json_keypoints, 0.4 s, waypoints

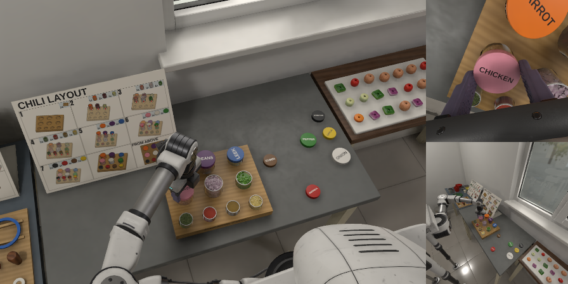R 633 116 81, 1 1 -100, 61 -79 0, 58. Base. Camera 109 241 1165, 50 -20 -84, -33 -94 3
{"arm": {"points": [631.8, 114.8, 201.3, 609.3, 146.3, 81.3, 656.3, 84.7, 81.3]}, "base": [0.0, 0.0, 0.000]}

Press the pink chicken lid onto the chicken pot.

{"arm": {"points": [633.0, 116.1, 200.3, 604.8, 152.4, 80.2, 661.0, 78.9, 80.4]}, "base": [-0.1, 0.2, 0.000]}
